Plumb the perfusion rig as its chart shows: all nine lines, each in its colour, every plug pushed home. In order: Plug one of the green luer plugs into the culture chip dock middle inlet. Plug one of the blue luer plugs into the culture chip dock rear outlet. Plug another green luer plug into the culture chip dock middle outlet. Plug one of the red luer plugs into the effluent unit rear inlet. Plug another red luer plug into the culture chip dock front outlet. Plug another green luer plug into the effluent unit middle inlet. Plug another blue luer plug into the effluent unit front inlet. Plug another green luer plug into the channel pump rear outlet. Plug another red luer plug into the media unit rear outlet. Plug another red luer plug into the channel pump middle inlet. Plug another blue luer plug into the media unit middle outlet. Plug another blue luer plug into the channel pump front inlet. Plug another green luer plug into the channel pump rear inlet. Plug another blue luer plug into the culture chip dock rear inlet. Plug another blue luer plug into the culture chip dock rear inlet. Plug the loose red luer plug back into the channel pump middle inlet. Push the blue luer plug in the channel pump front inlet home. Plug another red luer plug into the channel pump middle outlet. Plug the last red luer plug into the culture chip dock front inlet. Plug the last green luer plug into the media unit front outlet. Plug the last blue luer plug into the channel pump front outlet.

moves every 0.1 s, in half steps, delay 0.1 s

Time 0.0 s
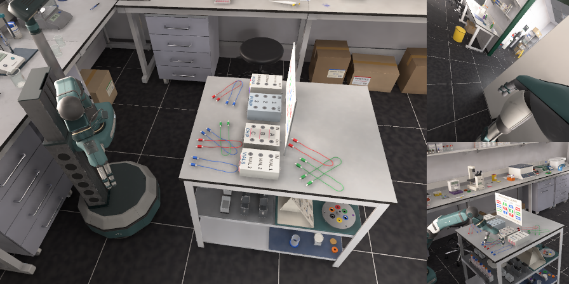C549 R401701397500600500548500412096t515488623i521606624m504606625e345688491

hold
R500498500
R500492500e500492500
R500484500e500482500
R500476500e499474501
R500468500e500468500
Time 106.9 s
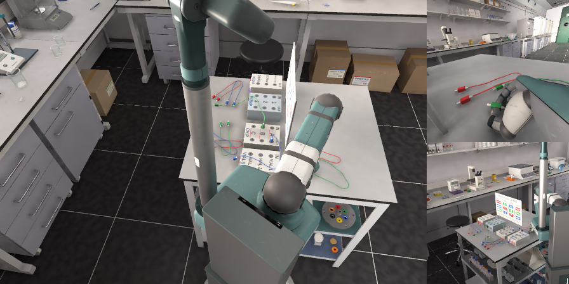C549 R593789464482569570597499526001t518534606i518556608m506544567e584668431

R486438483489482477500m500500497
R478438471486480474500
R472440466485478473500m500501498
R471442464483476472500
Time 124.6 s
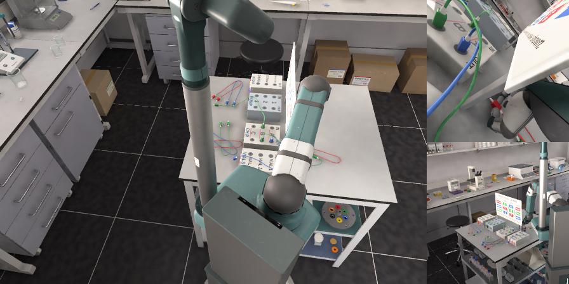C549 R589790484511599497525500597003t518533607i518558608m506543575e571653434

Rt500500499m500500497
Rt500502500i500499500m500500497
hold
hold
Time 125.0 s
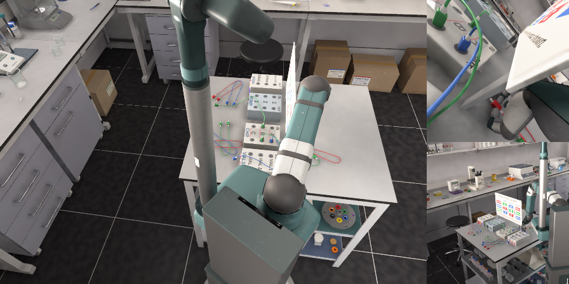C549 R589791484510599497525500597003t518532606i518558607m506543572e571653434

Rm500500499
hold
hold
R501500496501508504500
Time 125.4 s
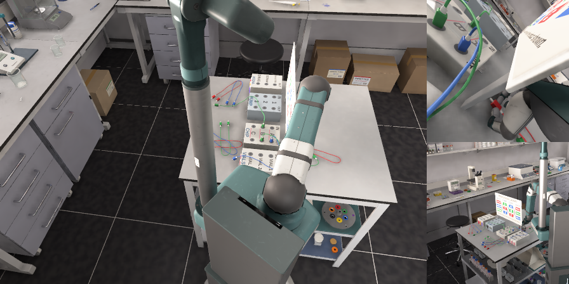C549 R589791484510599497525500597002t518533607i518558608m507543570e571653434

R503500492504514510500
R503500486505522514500
R504500482507528518500
R506502480508532520500
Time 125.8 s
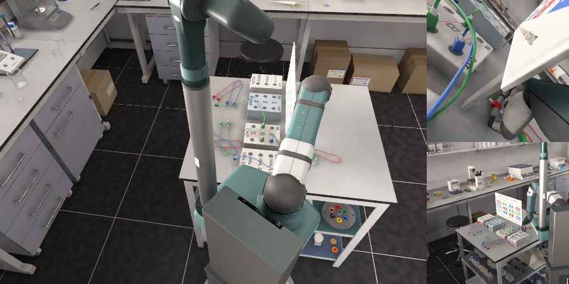C549 R589791482504600499534500594002t518533607i518558608m507543570e572653434

R507502479510532519500
R507502479511532517500
R507502479511532517500
R506502477514532517500
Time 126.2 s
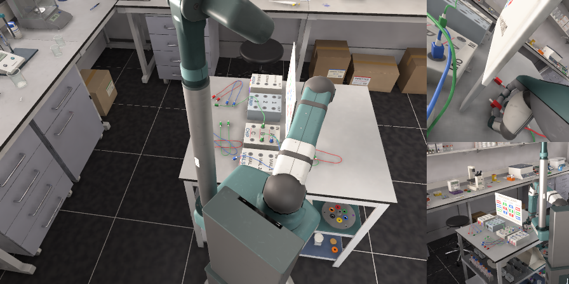C549 R590791478491599506554499584002t518533606i518558608m507543570e575653433

R506502477514530517500
R506502477515530516500
R506502480517530514500
R504502484518530516500
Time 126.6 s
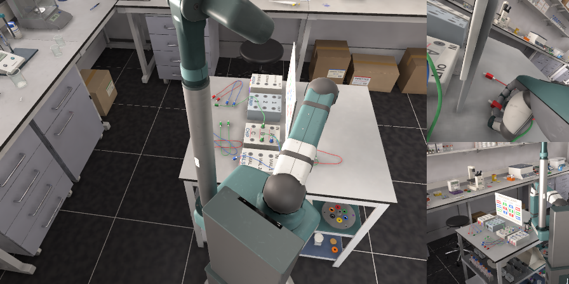C549 R591791474482596519572500569002t518533606i518558608m507543570e577654432

R504502487521528516500
R502504490522526514500
R502504493524526513500
R500502497525524514500
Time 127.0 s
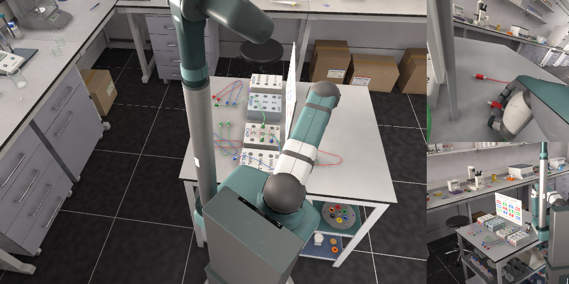C549 R591791472477590537585499553002t518534606i518558608m507543570e579657432

R500504497527524513500
R499504499530522513500
R500504497531520512500
R500504500525514509500
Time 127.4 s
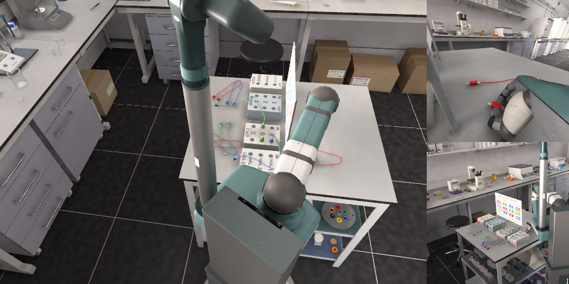C549 R591791473477578558593500538002t518534606i518558608m507543570e580664433

R500504500518510507500
hold
R500502500504502501500
hold
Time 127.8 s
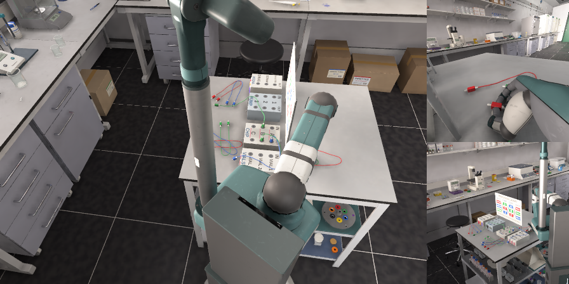C549 R591791473478568569595500530002t518534606i518558608m507543570e580669433

hold
Rt500502499i500497499
R500500500t501507496i502492496m500500499
R504494499t502513493i503487493m500500498
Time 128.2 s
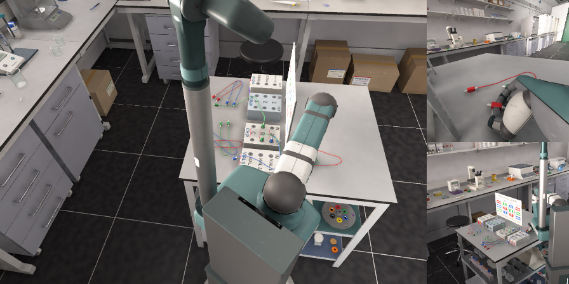C549 R591791473478568570595500530002t518534606i518557608m507543570e580670433

R509482497499502499500t502516491i503484490m500500497
R514464492500504500500t501517491m500500497
R520450486500506500500m500500497
R526436486499504499500i503484490m500500497
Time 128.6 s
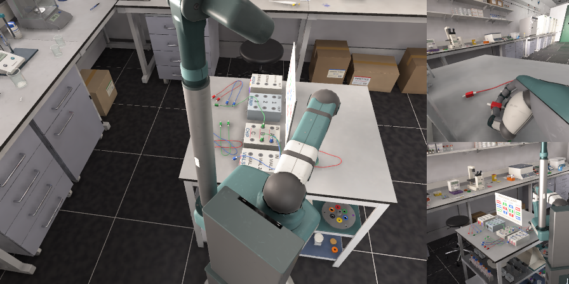C549 R593786472479568570596500528001t518534606i519557608m507544567e581666432

R524424488494502497500
R520410492489498494500m500501498
R518398493485494493500
R518388496480492491500
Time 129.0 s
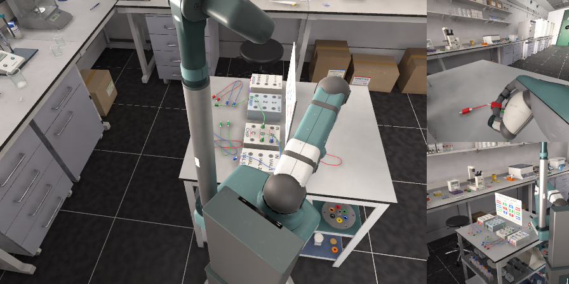C549 R598769469482572567596499527001t518534606i519557608m507544564e582649427

R517384497480490491500
R514384497480488491500
R514384497479488493500
R514384497477486491500
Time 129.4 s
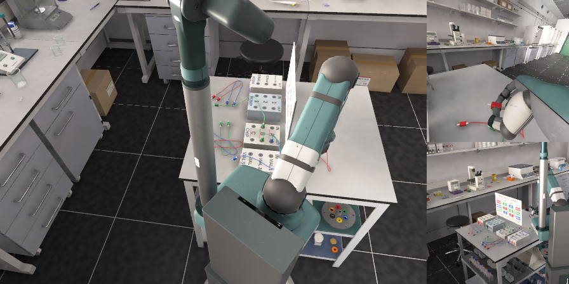C549 R602745468483582554594497535001t518534606i519557608m507545563e576622413

R513384499477486491500
R509384497479484493500
R504382499479482493500
R500384497476480493500
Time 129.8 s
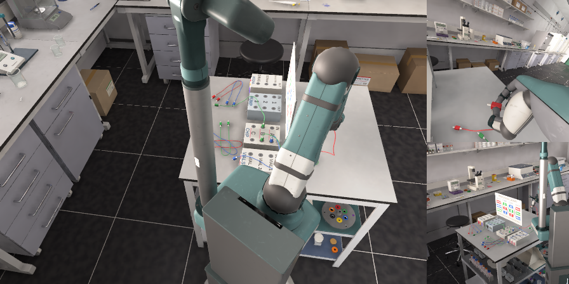C549 R604722466483590539589497545001t518534606i519557608m507545563e564603394

R500384497476478493500
R497384497479478493500
R497384497479478493500
R496386496477476494500
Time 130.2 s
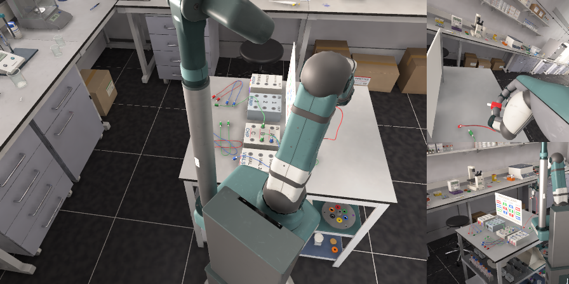C549 R604698465484596522581500558001t518534606i519557608m507545563e553594378

R492392494477476494500
R476408487479474495500
R458426480480472494500
R441444471482468496500
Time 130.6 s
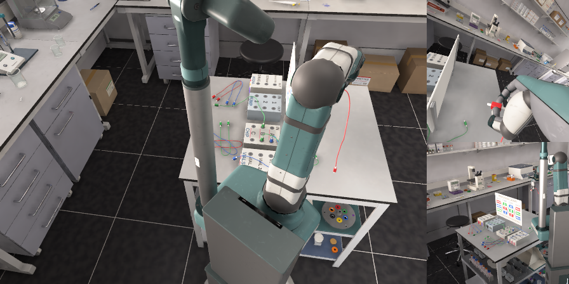C549 R601677462486599505570507571001t518534606i519557608m507545563e546592368

R430458465482466496500
R425468467482464496500
R423474472484464496500
R421482485487462496500
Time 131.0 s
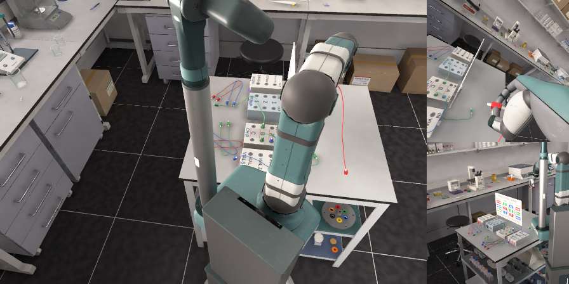C549 R587668454491599489551514585001t518534606i519557608m507545563e540591358

R419490498492462494500
R419496509494462494500
R418500513494462494500
R416502515496460493500
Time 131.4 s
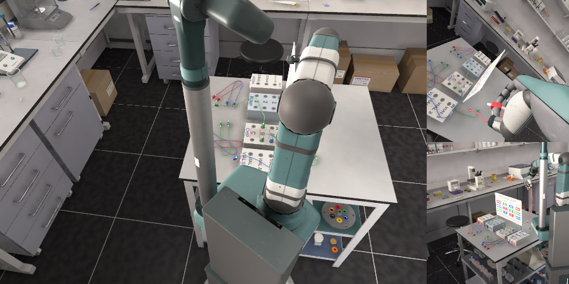C549 R572665452500598483527517595001t518534606i519557608m507545563e537592352

R415502516497460494500
R415502516499462493500
R421504516500464494500
R446504511500478497500
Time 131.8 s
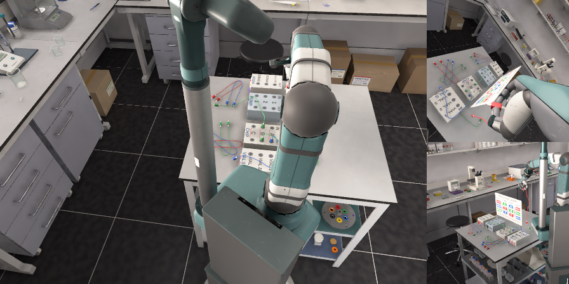C549 R555665455512598482497518598001t518534606i519557608m507545563e539592350

R474504505500492500500
hold
hold
hold
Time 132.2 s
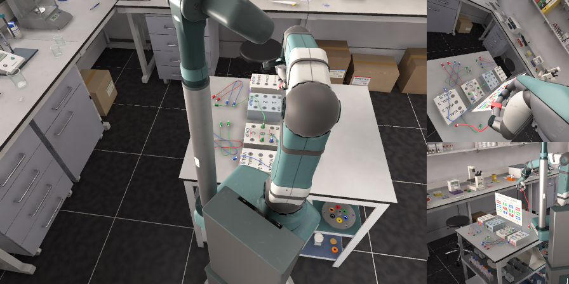C549 R552666455513598483494518598001t518534606i519557608m507545563e539592350

hold
R499500501
R497500503
hold
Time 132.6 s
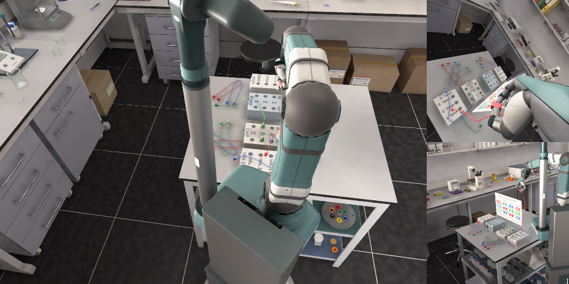C549 R552666456512598483494518598001t518534606i519557608m507545563e539592350

hold
hold
hold
hold
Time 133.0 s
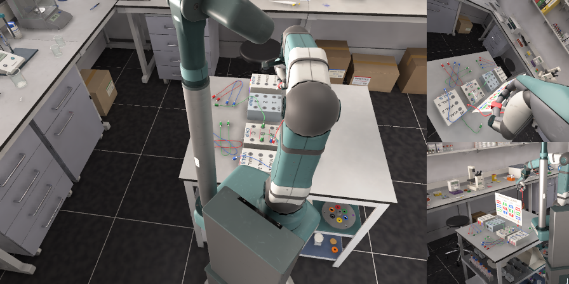C549 R551666456512598483494518598001t518534606i519557608m507545563e539592351

hold
hold
R469504502501484496500
R436506506504468493500
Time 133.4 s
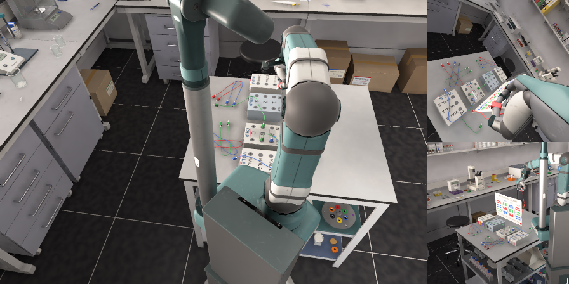C549 R551666456513598483493518598001t518534606i519557608m507545563e539592351

R419508509506462492500
R416508509507462493500
R415510507507462493500
R412512507507462493500
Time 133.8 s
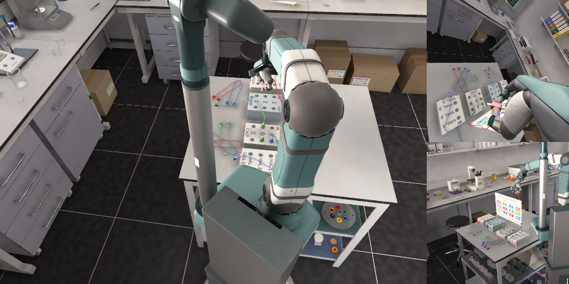C549 R536667458522597492468515593001t518534606i519557608m507545563e540592350

R411512509510462493500
R409512507510462493500
R408512506510462493500
R408516503511462494500
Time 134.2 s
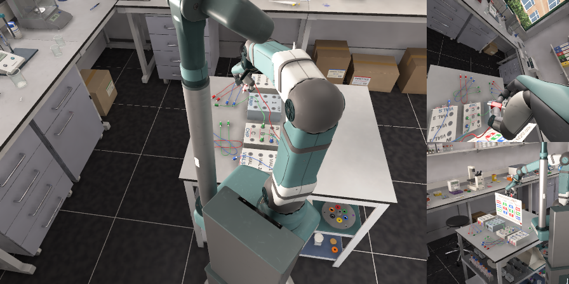C549 R519670460528596505444512582001t518534606i519557608m507545563e541592352

R408524500514462495500
R412534496514464495500i504483488m500501499
R414544492516464496500
R417550489518464496500
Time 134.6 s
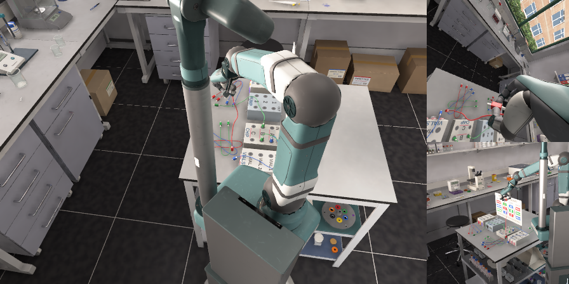C549 R502675461529593521425509565002t518534606i518557608m507545563e541591356

R417552486520464497500
R421554488518468496500
R442560489517474497500
R469568491514484500500
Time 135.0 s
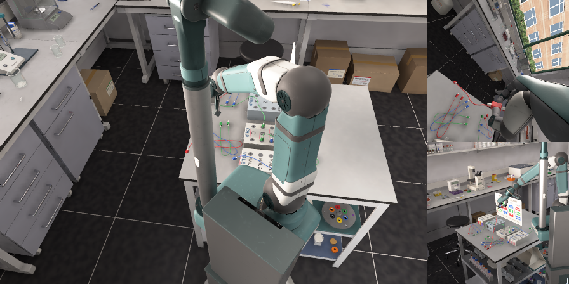C549 R487686460525588539412504547002t518534606i518557608m507546562e538591362

R506580494511494500500
R534590498510502502500
R552594502510508502500
R562594506511510500500
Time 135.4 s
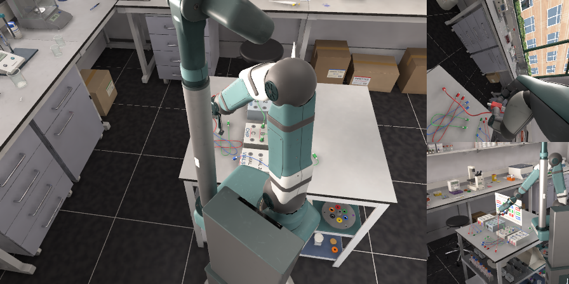C549 R489703460524585547410501544002t518534606i518557608m507546562e534592370

R568590512510512499500
R572588519510514499500
R576584524510516499500
R579582526510518499500
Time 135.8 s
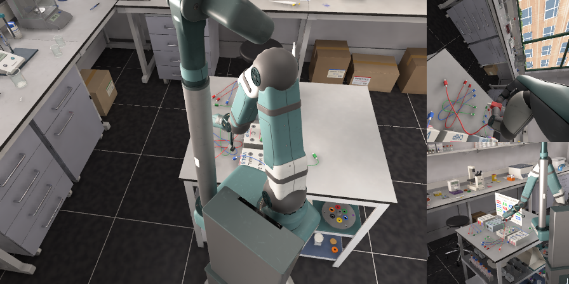C549 R503722463529581551415498552002t518534606i518557608m507546562e529597386

R583578522511518497500
R589574517511518497500
R593572507510520496500
R596568501510520496500
